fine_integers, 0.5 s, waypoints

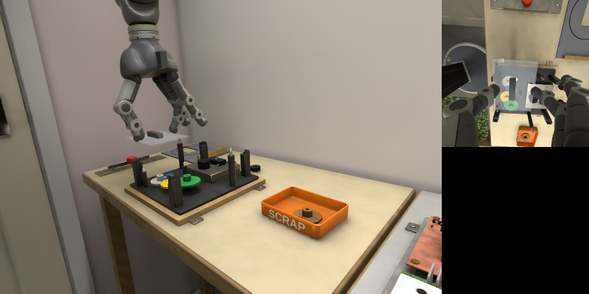R 520 61 937, 0 0 -100, 98 -21 0, 63, tips 0 -44 176, 30 98 175, 0 42 178, -30 105 172. Camera 138 -383 1028, 79 56 -25, 57 -82 -7
51962,6053,93749,24413,19753,77,6327,0,-4419,17612,3034,9844,17511,0,4238,17822,-3035,10546,17194

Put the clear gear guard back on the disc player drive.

49083,-643,90777,24464,19675,47,4874,0,-3625,17503,3034,9869,17504,0,2986,17649,-3034,10837,16996
